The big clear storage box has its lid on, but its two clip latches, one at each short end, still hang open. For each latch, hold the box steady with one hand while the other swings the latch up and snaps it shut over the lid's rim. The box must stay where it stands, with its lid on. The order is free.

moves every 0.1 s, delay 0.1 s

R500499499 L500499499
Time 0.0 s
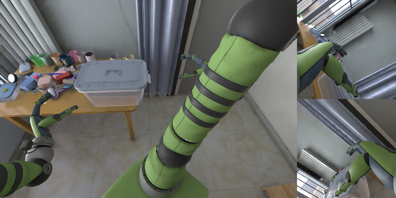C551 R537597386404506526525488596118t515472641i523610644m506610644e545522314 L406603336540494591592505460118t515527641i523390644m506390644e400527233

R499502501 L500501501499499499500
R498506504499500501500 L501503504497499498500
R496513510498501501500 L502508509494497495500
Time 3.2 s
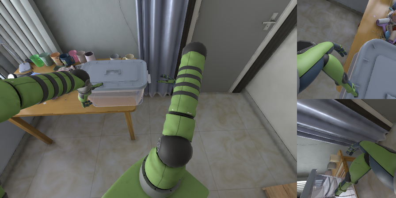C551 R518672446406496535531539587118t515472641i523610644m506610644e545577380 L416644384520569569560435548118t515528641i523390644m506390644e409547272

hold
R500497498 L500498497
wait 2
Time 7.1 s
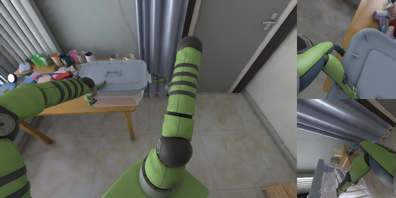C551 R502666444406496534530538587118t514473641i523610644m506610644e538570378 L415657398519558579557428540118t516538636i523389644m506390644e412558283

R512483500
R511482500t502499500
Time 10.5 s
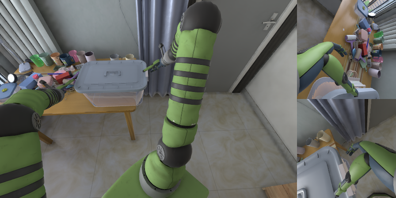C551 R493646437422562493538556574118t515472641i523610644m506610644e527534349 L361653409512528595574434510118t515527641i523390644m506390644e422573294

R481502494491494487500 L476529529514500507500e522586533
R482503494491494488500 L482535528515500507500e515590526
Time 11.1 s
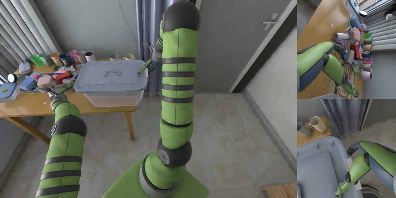C551 R486648434435573479542558570118t515472641i523610644m506610644e517535350 L352666422511510599581441497118t516528641i523390644m506390644e428606304

R495500498 L503513504504499502500
R494501498499499499500e497502502 L500514503504499502500e508537502
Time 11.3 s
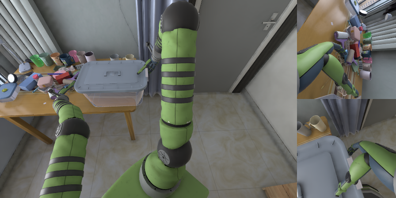C551 R486649434435573479542558570118t515472641i523610644m506610644e516535351 L353668423511508599581442496118t516528641i523390644m506390644e429611304

R494500498e494503502 L499513503504500502500e514553500
R494502498 L508512504503500501500e525564498
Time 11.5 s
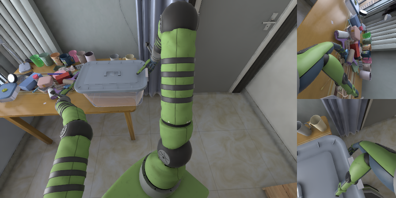C551 R485649434436573478542558570118t515472641i523610644m506610644e515535351 L352670424511506599582443495118t516528641i523390644m506390644e431618304

R494505498 L522508505e535565494
R495508498 L531502504502500501500e536549493
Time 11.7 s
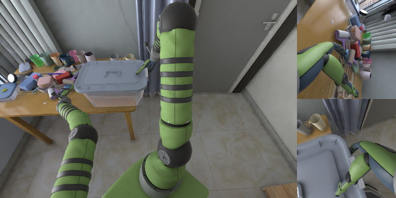C551 R483649434436573478542558570118t515472641i523610644m506610644e515535351 L354672424511505599582444493118t516528641i523390644m506390644e437629304

R497510499 L530497502
R497509499 L522495501
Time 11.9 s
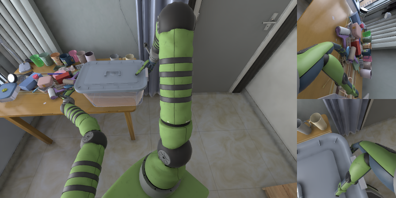C551 R483651434436573478542558570118t515472641i523611644m506610644e514536352 L360673425511504599583444493118t516528641i523390644m506390644e443636303

R498507498 L515495500
R498505498t500503501 L508497499e506494501
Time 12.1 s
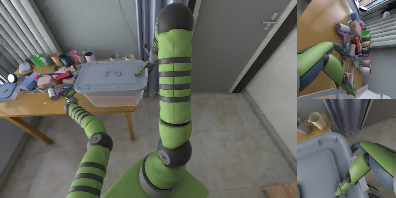C551 R482653434436573478542558569118t515469640i523611644m506610644e513537353 L363672426511503599583445493118t516528641i523390644m506390644e446636302

hold
Rt500506502
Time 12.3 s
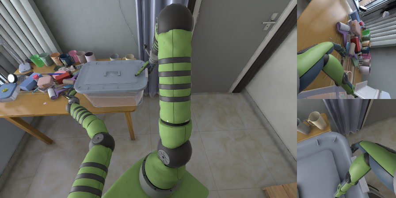C551 R482653434435573477542559569118t516468639i523611644m506610644e513537354 L365672426511503599583445493118t516528641i523390644m506390644e446634303

Rt499506503
Rt499507503
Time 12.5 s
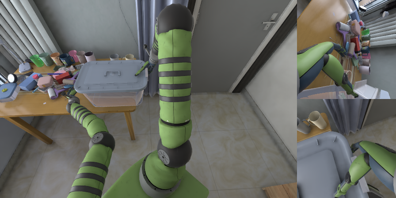C551 R482653434435573477542559569118t516469639i523611643m506610644e513537354 L365672426511503599583445493118t516528641i523390644m506390644e446634303

hold
Rt499509504i501499501
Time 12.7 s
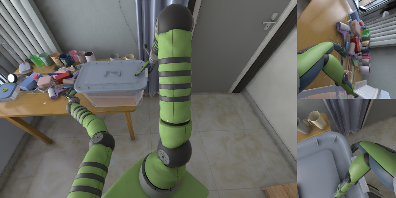C551 R482653434435573477542559569118t516468639i523611644m506610644e513537354 L365672426511503599583445493118t516528641i523390644m506390644e446634303

Rt499510504
Rt499511504i501498500
Rt499512505
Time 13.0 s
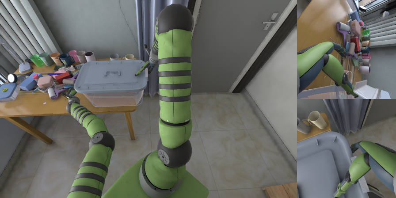C551 R482653434435573477542559569118t516468639i523611644m506610644e513537354 L365672426511503599583445493118t516528641i523390644m506390644e446634303

hold
Rt498513505
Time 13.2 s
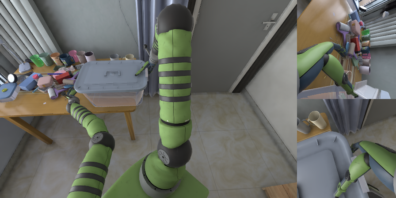C551 R482653434435572477542559569118t516469639i523611643m506610644e513537354 L365672426511503599583445493118t516528641i523390644m506390644e446634303

Rt498513505
hold
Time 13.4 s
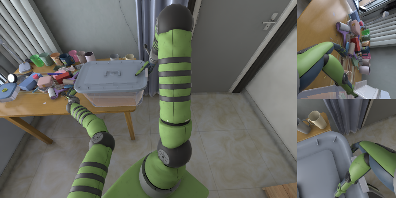C551 R482653434435572477542560569118t515469640i523612643m506610644e513537354 L365672426511503599583445493118t516528641i523390644m506390644e446634303

Ri500497501
hold
Rt498513505
Rt498514505
Ri501496502
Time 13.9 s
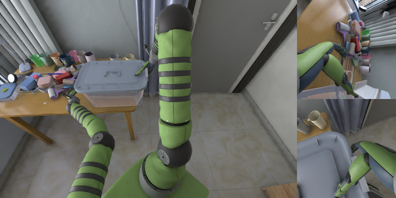C551 R482653434435572477542560569118t515469640i523611643m506610644e513537354 L365672426511503599583445493118t516528641i523390644m506390644e446634303

hold
L499498498
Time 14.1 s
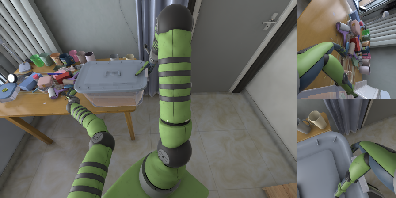C551 R482653434435572477542560569118t515470639i523611644m506610644e513537354 L365672426511503599583445493118t516528641i523390644m506390644e446634303

Rt498512505i501496501 L498496498
Rt498511504 L496494498
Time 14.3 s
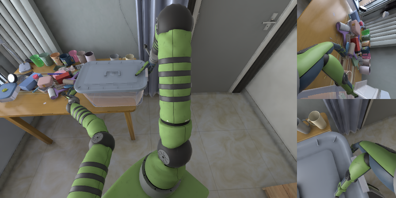C551 R482653434435572477542559569118t515470639i523611644m506610644e513537354 L364671426511503599583445493118t516528641i523390644m506390644e446634303

Rt497509504 L494492498e495491502
Rt497509503i501496500 L491491498e491488503
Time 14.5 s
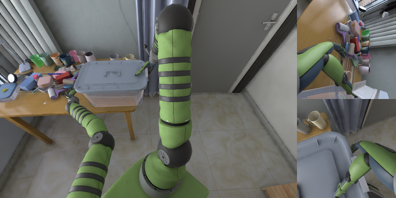C551 R482653434435572477542559569118t515469640i523611644m506610644e513537354 L364670426511503599583445493118t516528641i523390644m506390644e446633303

L489490498e488486504
L488489498t500499500
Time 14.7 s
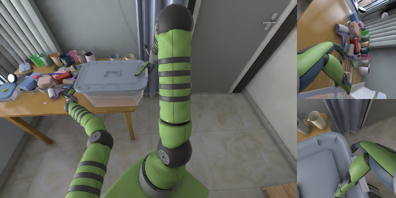C551 R482653434435572477542560569118t515470640i523611644m506610644e513537354 L362669425511503599583445493118t514527641i523390644m506390644e444631304

Rt497509503 L487487498
R499503498 L488483499t502502499
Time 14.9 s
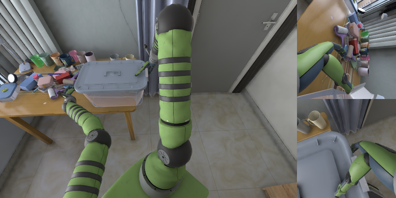C551 R483653434435572477542560568118t515470640i523612643m506610644e514537354 L359667425511503599583445493118t514524642i523390644m506390644e442629304

L489482499500500499500t502504499
Ri500495501 L492481498
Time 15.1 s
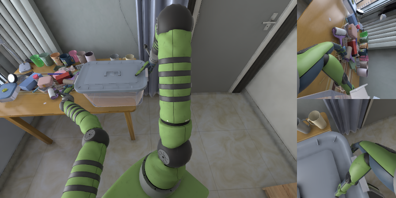C551 R482653434435572477542560568118t515470640i523611643m506610644e513537354 L357664425511503599583445493118t515527641i523390644m506390644e441626304

Rt497509503i500494501 L494481498
L498480499
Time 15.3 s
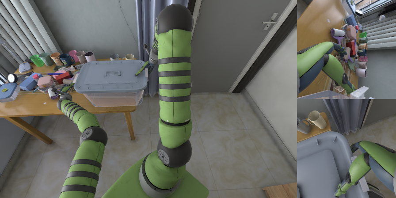C551 R482653434435572477542560568118t515470640i523611643m506610644e513537354 L356661425511503599583444493118t515528641i523390644m506390644e440624305

Rt498510503 L502480499
Ri501495502 L506483499
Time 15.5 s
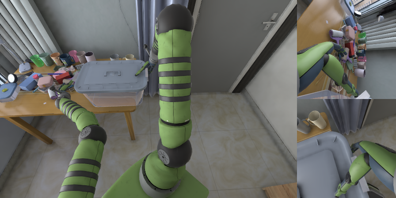C551 R482653434435572477542560568118t515470640i523611643m506610644e513537354 L356658425511503599583444493118t516528641i523390644m506390644e441621305

L508486499
Rt497510504 L508492499
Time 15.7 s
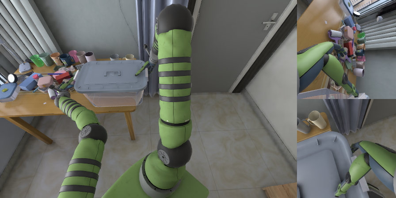C551 R482653434435572477542560568118t515471640i523611644m506610644e513537354 L357655425511503599583444493118t516528641i523390644m506390644e442619305

Rt497511504 L506495500t499500500
Ri501494501
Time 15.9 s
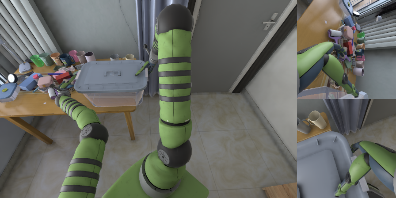C551 R482653434435572477542560568118t515469640i523610644m506610644e513537354 L359655425511503599583444493118t516527641i523390644m506390644e443618305

Rt498514505
hold
Lt499502499
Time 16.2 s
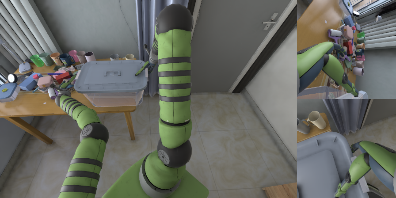C551 R483653434435572477542559568118t515469640i523610644m506610644e513537354 L359654425511503599583444493118t515526641i523390644m506390644e443618305

Rt498515505
hold
R499500497t498515505 L499498498
R501498498t497515505 L496496498t499503499
